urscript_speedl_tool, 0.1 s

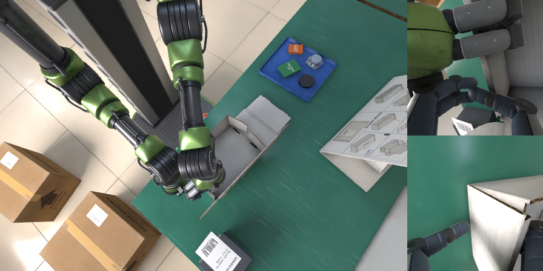R -119 828 126, 40 90 20, 60 -42 68, 19, tips 0 -16 128, 12 21 130, -12 19 131. L -99 765 67, -38 87 -32, 83 48 30, 0, tips 0 0 123, 12 -5 130, -12 -5 130. Base. Camera 846, -10 94 32, 99 11 0

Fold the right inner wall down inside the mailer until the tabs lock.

speedl(in_tool([-0.002, 0.018, -0.019, 0.00, 0.00, 0.00]), a=5) # right
rq_move(196) # right
set_thumb([0.000, -0.016, 0.004]) # right
set_index([0.000, 0.000, 0.000]) # right
set_middle([0.000, 0.020, 0.002]) # right
speedl(in_tool([-0.002, -0.006, -0.017, 0.00, 0.00, 0.00]), a=5) # left
rq_move(255) # left
set_thumb([0.000, 0.000, 0.000]) # left
set_index([0.000, 0.000, 0.000]) # left
set_middle([0.000, 0.000, 0.000]) # left
set_base([0.000, 0.000, 0.00])
